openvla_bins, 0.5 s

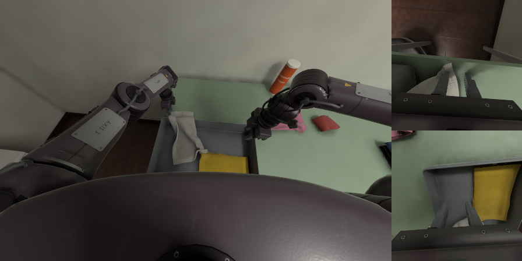R 228 11 572, -13 37 92, -12 92 -38, 36. L -164 -124 831, -1 53 85, 11 -84 52, 32. Base. Head 0 62. Camera 693, 0 -47 -88

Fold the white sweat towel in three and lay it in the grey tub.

128 128 128 128 128 128 84 128 128 127 128 128 128 0 128 128 128 128 128
